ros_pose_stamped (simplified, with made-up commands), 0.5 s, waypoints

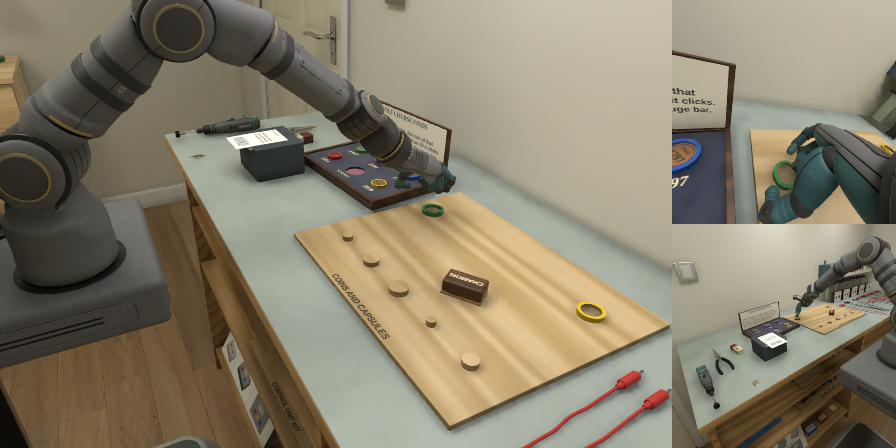R 654 -32 43, 27 33 -90, 77 -63 0, 30, tips 13 10 91, 13 69 92, 5 36 63. Base. Camera 145 -716 456, 37 78 -50, 90 -43 0
pose: {position: {x: 0.6542, y: -0.0324, z: 0.0435}, orientation: {x: -0.882, y: -0.418, z: -0.198, w: 0.092}}
gripper: {position: 0.0303}
thumb: {thumb_x: 0.0133, thumb_y: 0.0097, thumb_z: 0.0908}
index: {index_x: 0.0130, index_y: 0.0690, index_z: 0.0917}
middle: {middle_x: 0.0053, middle_y: 0.0363, middle_z: 0.0627}
base: {forward: 0.0000, left: 0.0000, turn_left: 0.000}

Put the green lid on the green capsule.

pose: {position: {x: 0.6497, y: -0.0716, z: 0.0334}, orientation: {x: -0.879, y: -0.423, z: -0.198, w: 0.093}}
gripper: {position: 0.0302}
thumb: {thumb_x: 0.0128, thumb_y: 0.0097, thumb_z: 0.0910}
index: {index_x: 0.0123, index_y: 0.0695, index_z: 0.0917}
middle: {middle_x: 0.0053, middle_y: 0.0361, middle_z: 0.0619}
base: {forward: 0.0000, left: 0.0001, turn_left: 0.000}
